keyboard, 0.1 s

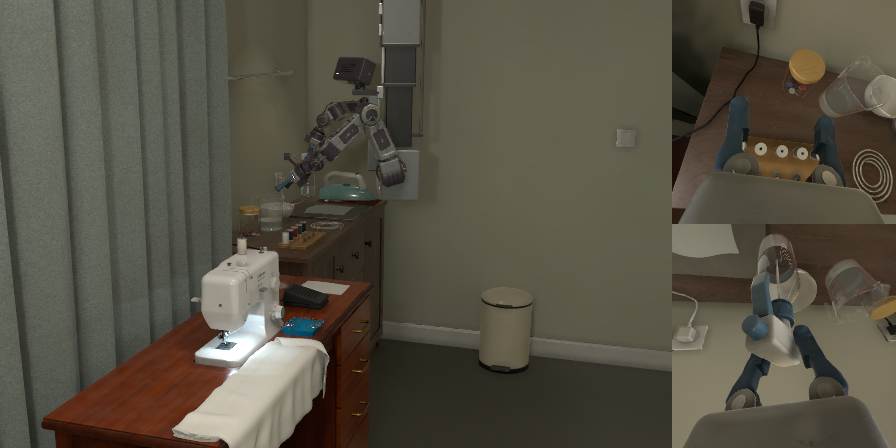R -126 491 3494, -42 91 -4, 8 0 -100, 21. L -208 548 3065, -75 61 27, 35 2 94, 72. Base. Camera 776, 0 22 97, 100 0 0

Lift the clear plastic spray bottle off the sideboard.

R> r1 w1 q2 x21 L> w1
